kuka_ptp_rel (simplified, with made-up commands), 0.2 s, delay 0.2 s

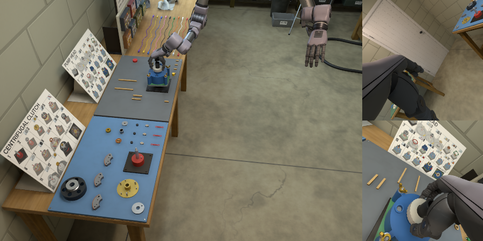R joints 7 8 86 -30 -91 89, 433 -432 138, 1 0 -100, -1 -100 0, 52, tips 16 13 125, 23 80 125, 5 81 125, -12 43 56, -28 40 51. L joints 11 34 126 25 -82 1, 523 387 408, 27 20 -94, -95 24 -21, 96, tips 15 12 123, 26 -105 124, 5 -106 125, -16 -106 122, -40 -102 103. Torso joints 738. Base. Camera 1867 172 1213, -68 -22 -70, -30 95 0

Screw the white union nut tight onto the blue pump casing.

R: PTP_REL {A1 2.56, A2 0.14, A3 -3.33, A4 1.73, A5 -3.54, A6 5.93}
R: GRIP(36.5)
L: PTP_REL {A1 -0.01, A2 0.10, A3 -0.01, A4 0.06, A5 0.04, A6 0.03}
